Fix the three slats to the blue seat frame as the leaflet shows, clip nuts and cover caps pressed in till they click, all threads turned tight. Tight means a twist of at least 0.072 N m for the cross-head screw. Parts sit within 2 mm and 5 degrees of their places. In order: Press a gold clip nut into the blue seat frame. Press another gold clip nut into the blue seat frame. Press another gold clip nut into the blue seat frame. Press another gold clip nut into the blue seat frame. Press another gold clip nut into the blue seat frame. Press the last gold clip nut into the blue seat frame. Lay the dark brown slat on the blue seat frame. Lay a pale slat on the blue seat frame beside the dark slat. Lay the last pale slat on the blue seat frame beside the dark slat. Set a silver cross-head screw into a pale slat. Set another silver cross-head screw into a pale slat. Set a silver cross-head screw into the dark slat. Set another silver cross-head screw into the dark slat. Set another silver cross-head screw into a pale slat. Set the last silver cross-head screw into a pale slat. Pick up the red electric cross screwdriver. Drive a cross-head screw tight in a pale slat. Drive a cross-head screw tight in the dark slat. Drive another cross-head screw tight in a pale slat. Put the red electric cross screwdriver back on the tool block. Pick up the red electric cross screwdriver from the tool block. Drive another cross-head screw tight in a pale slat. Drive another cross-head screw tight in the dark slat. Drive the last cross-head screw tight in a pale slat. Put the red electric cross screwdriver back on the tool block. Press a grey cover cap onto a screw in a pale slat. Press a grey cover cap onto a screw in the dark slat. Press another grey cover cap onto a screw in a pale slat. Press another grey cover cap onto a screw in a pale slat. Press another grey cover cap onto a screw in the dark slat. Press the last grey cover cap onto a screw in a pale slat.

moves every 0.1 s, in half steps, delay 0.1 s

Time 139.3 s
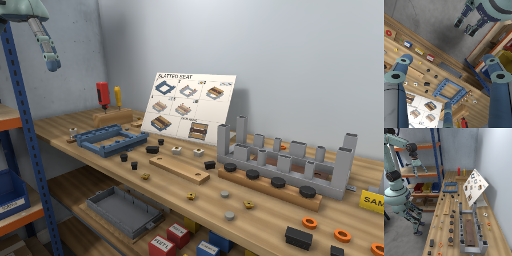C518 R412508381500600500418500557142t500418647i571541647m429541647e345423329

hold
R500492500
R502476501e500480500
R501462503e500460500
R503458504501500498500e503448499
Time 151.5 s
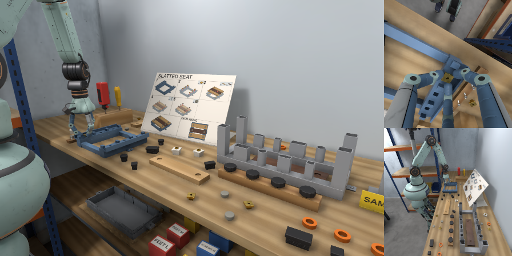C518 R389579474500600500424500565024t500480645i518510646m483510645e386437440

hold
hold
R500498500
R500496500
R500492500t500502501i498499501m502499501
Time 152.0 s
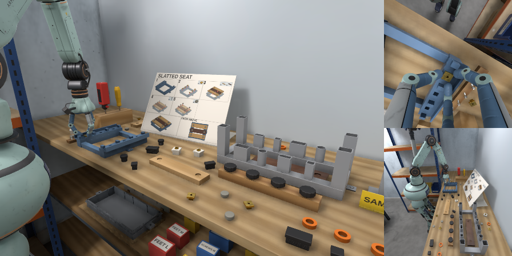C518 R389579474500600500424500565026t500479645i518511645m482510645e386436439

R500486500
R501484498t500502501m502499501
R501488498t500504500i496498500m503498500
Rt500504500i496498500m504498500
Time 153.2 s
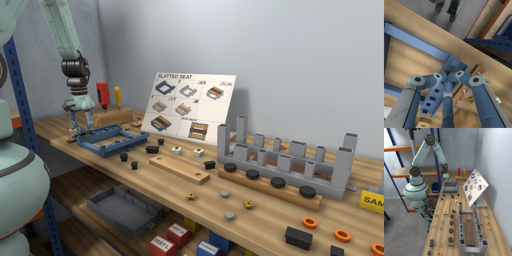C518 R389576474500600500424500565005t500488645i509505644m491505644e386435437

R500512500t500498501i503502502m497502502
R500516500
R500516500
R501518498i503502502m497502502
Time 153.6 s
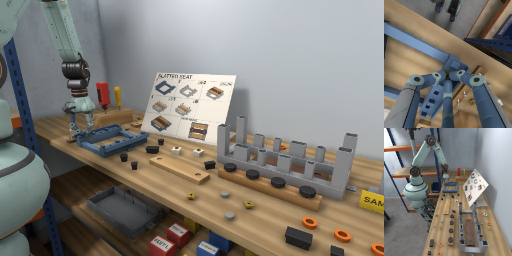C518 R389578474500600500424500565009t500486646i510505645m490506645e386436439

hold
Ri503503503m496503503
Rt500502499i501501501m499501501
Rt500505498i496499499m504499499
Rt500506497i494498498m505498498
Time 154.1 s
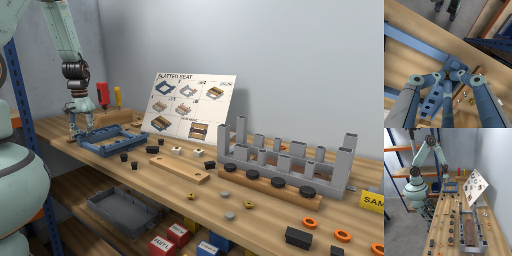C518 R389579474500600501424499565009t500487646i511505644m490505644e386436439

R501504498t500501499i498500499m502500499
R500494500498502499500t500492501i506504502m493505502
R496484512498510499500t500486502i512507503m486508503
R489478526500522500500t500487502i512507503m487507503
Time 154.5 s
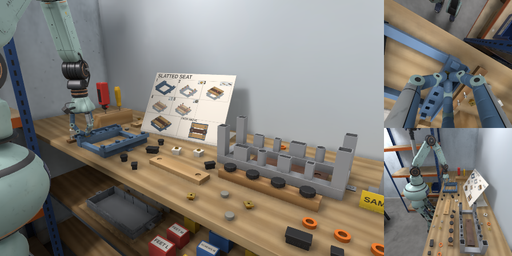C518 R389578474500600500424500566007t500488645i510506644m491505643e386436439

R476480551500544500500
R465482574500564500500
R457486593500578500500
R454488600500586500500
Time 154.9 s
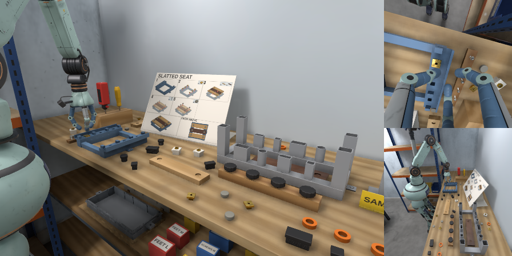C518 R384574484500600500448500585033t500475647i521512647m479512646e383436440

R456494592500582500500
R463502578502570501500
R476516551502546501500
R488524528502524501500
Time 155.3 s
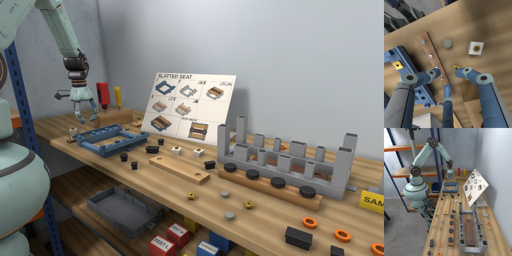C518 R375573506500600500508500600034t500475647i521513647m478512646e377445450

R495518509502510501500
R499506502
hold
hold
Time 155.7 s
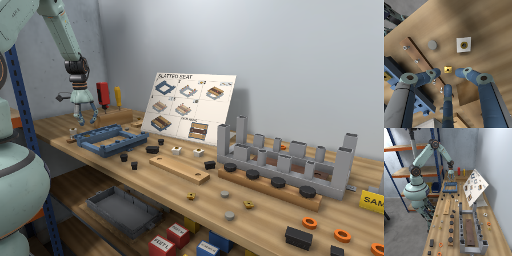C518 R374576508500600500515500599034t500475647i521513647m478512646e377447451

R500516500
R500534500
R502546501
R501546503
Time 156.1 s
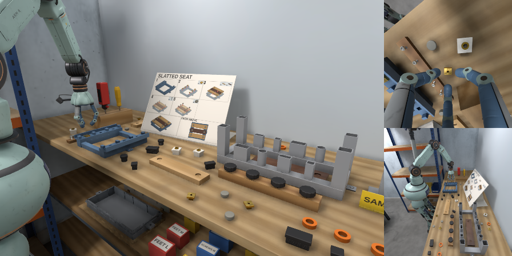C518 R374580508499600500515500599034t500475647i521513647m478512646e377449453

R500536500
R500522500
hold
hold
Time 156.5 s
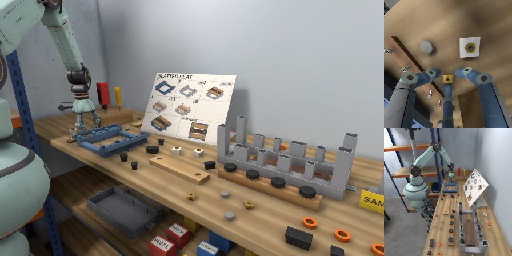C518 R374587508499600500515500599034t500475647i521513647m478512646e377454457

hold
R498502499
R500504500
R500504500
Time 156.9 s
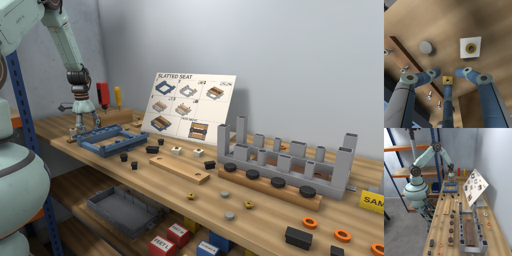C518 R374588508499600500515500599034t500475647i521513647m478512646e377454457

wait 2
R500498500
R500496500t500506500i495497500m505498500
Rt500512500i490494500m510495500
Rt500507500i495497500m506497500
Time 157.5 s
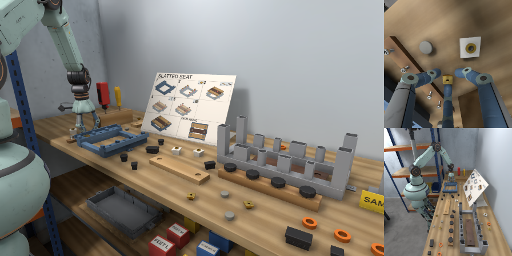C518 R374587508499600500515500599029t500478647i520511647m480512647e377454457

Rt500504499i494497498m506497498
Rt500505496i491495494m508495495
R500502500t500508496i488493494m511494494
Ri490494494m510495495
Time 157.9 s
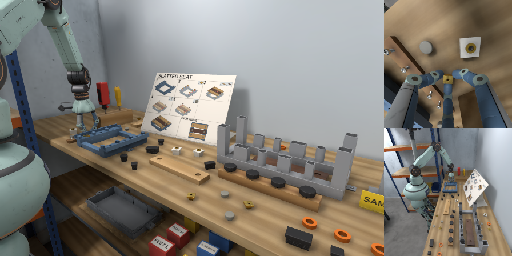C518 R374587508499600500515500599020t500482646i516509646m484509646e377454457

Ri490494495
hold
R500496500
R500484500500502500500
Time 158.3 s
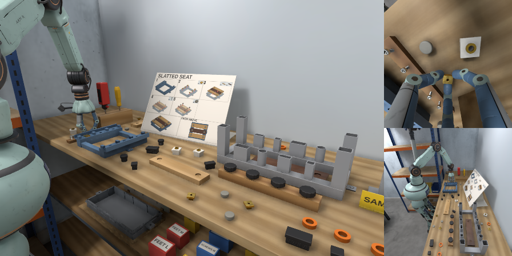C518 R374587508499600500515500599020t500482646i516509646m484509646e377454457

R505470498500506500500
R522460493500518500500
R539456489498534499500
R562462484498554499500
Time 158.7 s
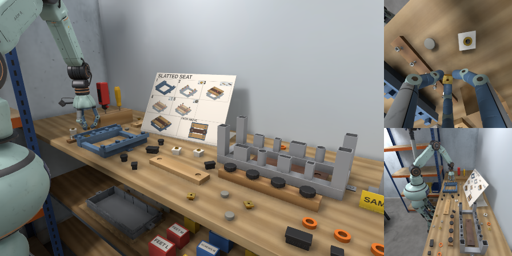C518 R378580506500600500528500596020t500482646i516509646m484509646e379449452

R579472482500568500500
R588478477500576500500
R590480476500580500500
R583484477499574497500
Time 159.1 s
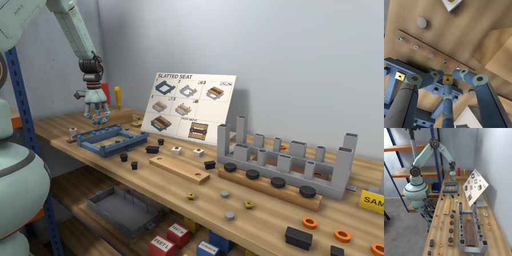C518 R396574502499600501575500567020t500482646i516509646m484509646e389444447

R570492482499562497500
R546502490500542500500i491493495m509496496
R525510495500524500500
R511510496
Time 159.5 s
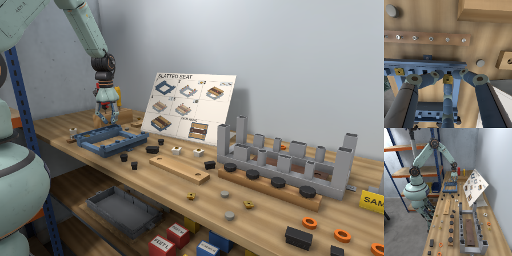C518 R407574499499600500592500539020t500482646i516509646m484509646e394443445

hold
hold
hold
R501514503500492500500
R500524504500486500500
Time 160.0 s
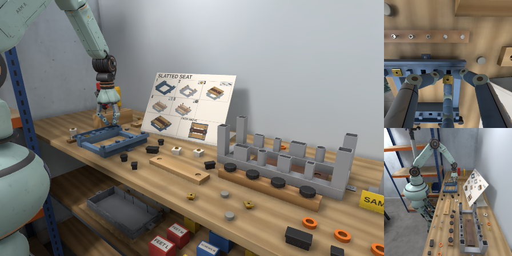C518 R408575499500600500593500537020t500482646i516509646m484509646e394444445

R500524504500490500500
R499514502
R501508498
Rt500506497i493495496m507497497
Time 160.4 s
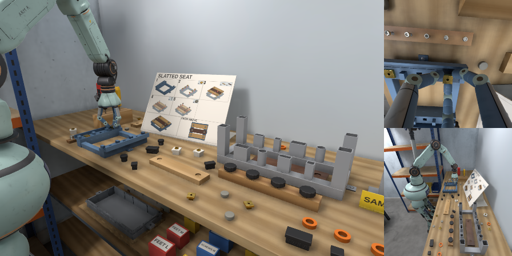C518 R408579499500600500590500543020t500482646i516509646m484509646e395447448

R500500500t500502499i498498499m502499499
Rt500499500i501500500m499501500
Rt500497500i502501500m497502500
Rt500496500i503502500m496502500
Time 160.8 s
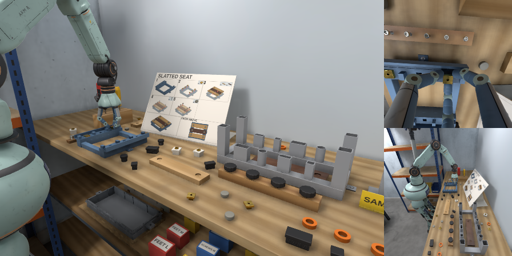C518 R408579499500600500590500543023t500481646i517509646m483509646e395447448

hold
Rt500497500m498501500
Ri501501500
Ri501501500
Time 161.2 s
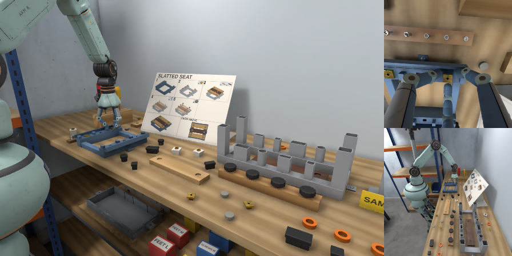C518 R408579499500600500590500543030t500477646i520511646m480511646e395447448

R500498500
hold
R500496500
R500494500t500504500i496498500m503498500
R501488498
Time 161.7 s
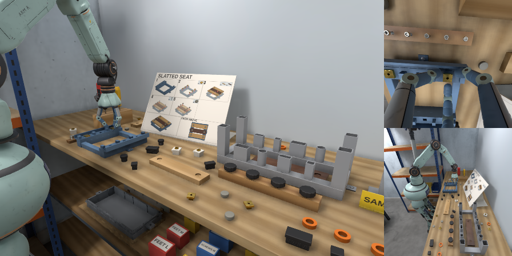C518 R408579499500600500590500543031t500476646i520512646m480511646e395447448

R501484498t500504500i496498500
R503488499t500504500i496498500m503498500
R503494499t500504500i496498500m503498500
Rt500504500i496498500m503498500
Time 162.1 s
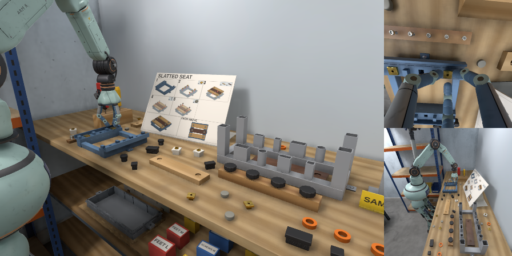C518 R408576499500600500590500543022t500481646i516509646m483509646e395445446

Rt500499500i499500500m500501500
R500502500t500503499i495497498m504498498
Rt500501500i499499500m502499500
R500502500t500503499i497498498m503498499
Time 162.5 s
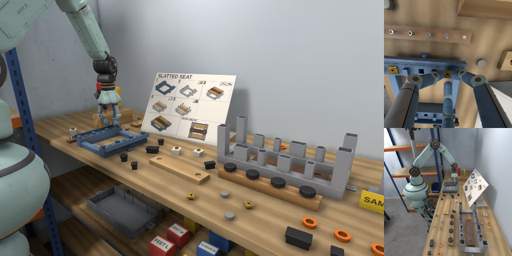C518 R408576499500600500590500543014t500485646i512507646m486508645e395445446

R500504500t500505498i494496497m506497498
R500506500t500499501i501501501m498501501
R500508500t500501500i499499500m501499500
R500512500t500503499i496498498m504497498
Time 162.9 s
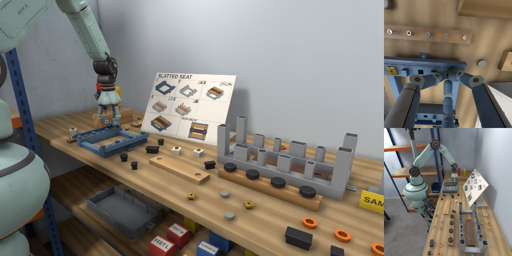C518 R408577499500600500590500543009t500487646i509505645m489506645e395446446

R500516500t500499501i503502501m499501501
R500516500i504502502
R500516500t500496502m496503503
R500518500i505503503m495503503
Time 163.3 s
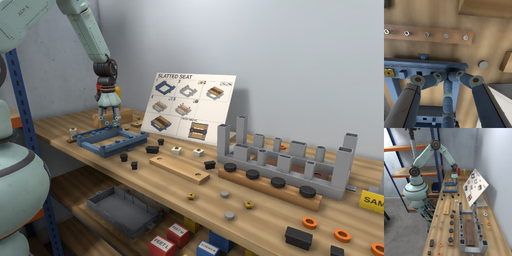C518 R408579499500600500590500543006t500489645i509505645m491506645e395447448

Rt500494503i506503503m495503503
Rm494503503
Rt500493504i507504504m494504504
R502514501t500499503i501500503m499501503
R502506501t500500502i500500502m500500502
R502496501t500502502i499499502m501499502
R504488511502506501500t500504501i497498501m503498501
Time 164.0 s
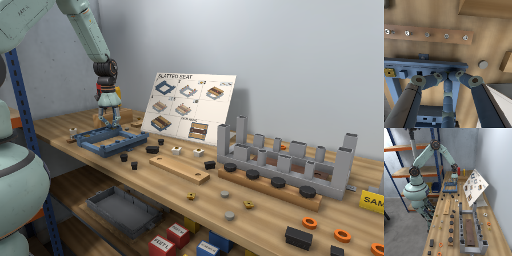C518 R408578499500600500590500543005t500489646i508505646m491505646e395447447

R508482524505516503500t500505500i496498500m504498500
R516482553511534505500t500505500i496497500m505497500
R524484582515552510500t500504498i495497497m505497497
R529488602518564514500t500508496i490494494m510494494
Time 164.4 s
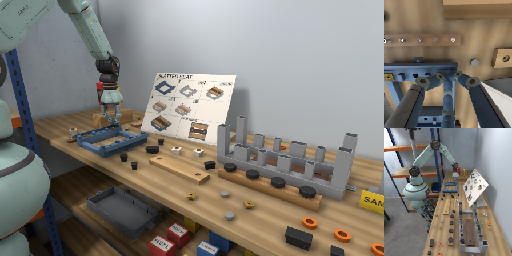C518 R410575505498600504595501531000t500492648i507504648m493504648e396447447

R532490610520570519500t500512494i486492491m514492491
R533490613520574522500
R533490613519574525500t500508496i490494494m510494494
R532490615517570529500t500505498i494496497m506496497
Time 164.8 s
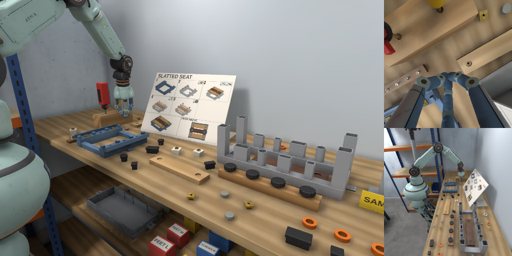C518 R418572531491597523596515475000t500494647i506504647m494504647e402458454

R533492616518568531500t500504498m505497497
R531496607515564532500i494496497
R525504598512556529500
R514514570510536521500
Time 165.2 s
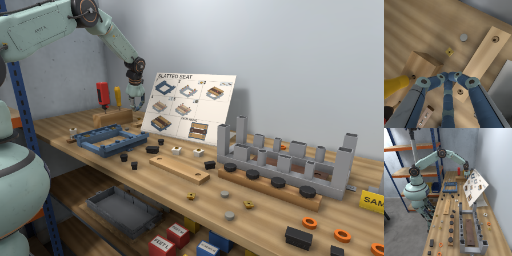C518 R424571555484591538567539436000t500493647i506504648m493504647e407475461

R503522542505518512500t500504497i494497496
R499516520503508504500
hold
Ri494497497
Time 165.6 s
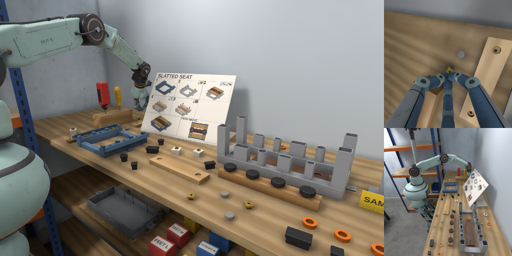C518 R425574564483589543555545430000t500493647i506504647m493504647e407482463

hold
R500504500
R499516506
R498530513
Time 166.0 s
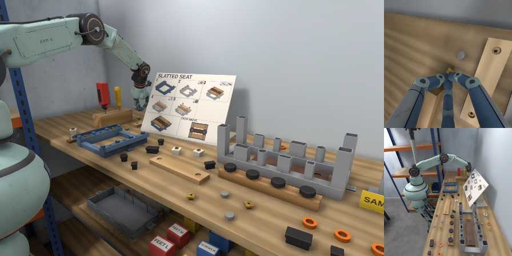C518 R425575564483588544555545430000t500493647i506504647m493504647e407483463

R498540517
R497540519
R495530513i495497497
R495518509
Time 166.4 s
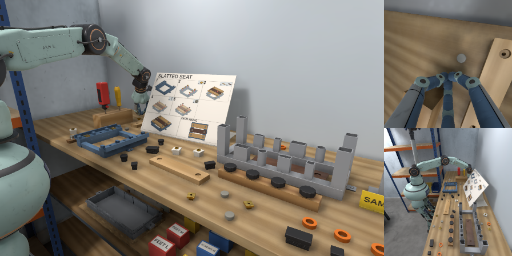C518 R425583567483589543555545430000t500493647i506504647m493504647e407493466

Rm505497497
R499504502t500504498
hold
hold
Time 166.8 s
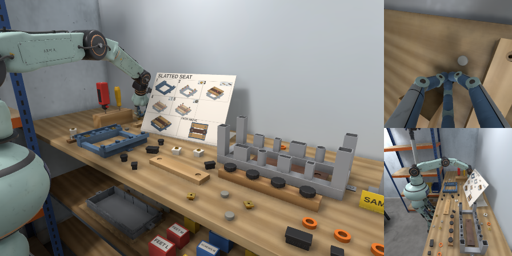C518 R424584568483588544555545430000t500493647i506504647m493504647e407494466

hold
hold
R500502500
hold
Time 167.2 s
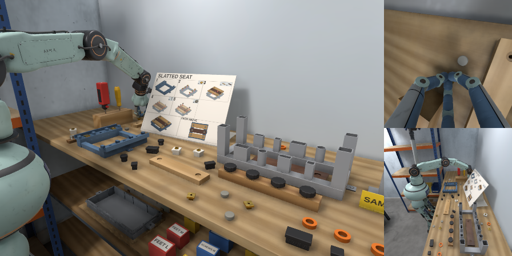C518 R424584568483588544555545430000t500493647i506504647m493504647e407494466

hold
hold
R500504500
hold
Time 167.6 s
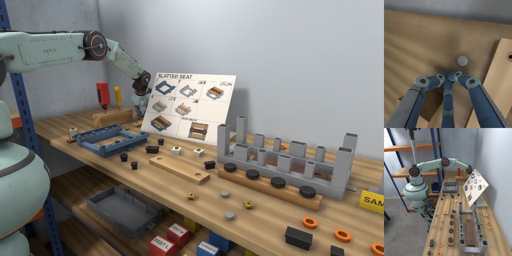C518 R425584568483588544555545430000t500493647i506504647m494504647e407495466

Rt500504498m504498498
hold
hold
R498502495
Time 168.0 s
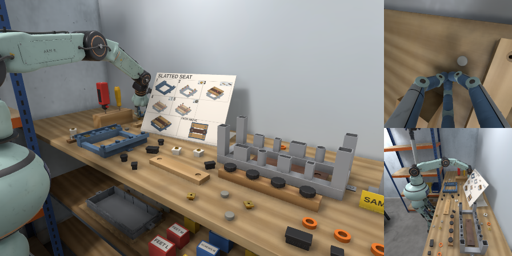C518 R425585568483588544555545430000t500493647i507504647m494504646e407495466

R498504486t500504498
R497504479m504499498
R496502473
R496504473t500504497i495498497
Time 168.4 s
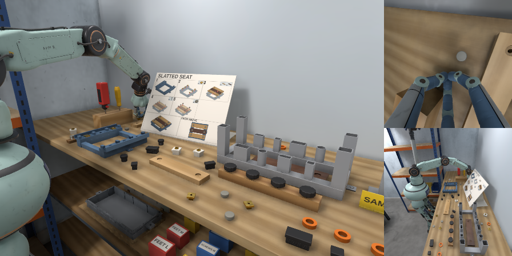C518 R424585564483588544555545430000t500492647i507504647m494503646e407489465

R496504473
R494500477t500505497i493496496m506498497
R493502478t500509496i489494493m510495494
R494504486i490494494
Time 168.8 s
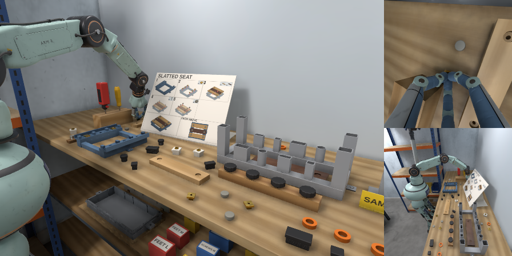C518 R423585559483588544555545430000t500492646i506503647m494503646e407482463

Rt500508497i492495495m508496496
R499504497i491495496
hold
Rm508496496
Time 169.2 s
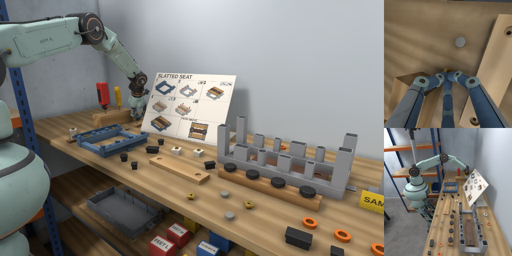C518 R422585558483588544555545430000t500492647i506503647m494503646e407481463

hold
R501502498
R501498498
R502490496i492496495m508496496
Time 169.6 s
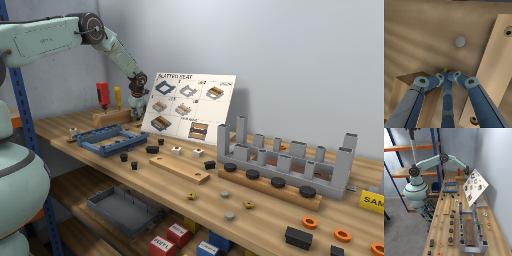C518 R422584558483588544555545430000t500492647i506503647m494503647e407481463

R503478495t500505498i495497497m505498498
R505468491497500501500t500502498i497498497m502499498
R505464487492498503500t500493499i506503499m494504499
R504466484487496504500t500482500i516509500m484509500
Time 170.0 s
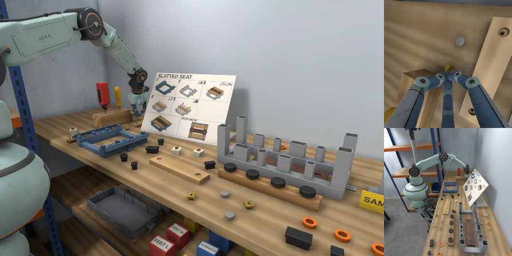C518 R423578556482589541555544429001t500491646i507504647m493504646e407477461

R501472485481496506500t500480500i518510500m482510500
R498486490481496506500
R496508500487498503500
R494518504
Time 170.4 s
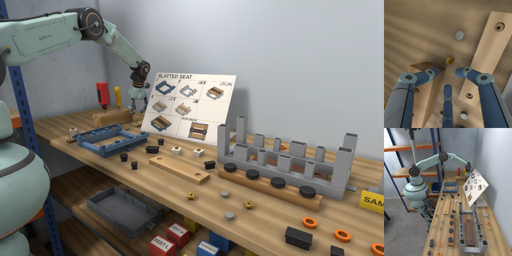C518 R423575554478592531555538426038t500472646i523513647m477513646e408478461

Rm499501500
Rt500501500i499500500m501500500
Ri499500500m501500500
hold
R500506509504500500500t500501500i497499499m502499500
